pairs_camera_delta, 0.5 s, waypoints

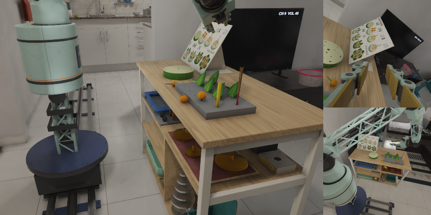R 235 -346 1011, 29 1 96, 86 -44 -26, 46. Camera 1119, 0 -92 -40

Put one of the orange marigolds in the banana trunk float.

position x=+4 y=+34 z=+90 rotation rx=-15.3 ry=-30.0 rz=-7.6
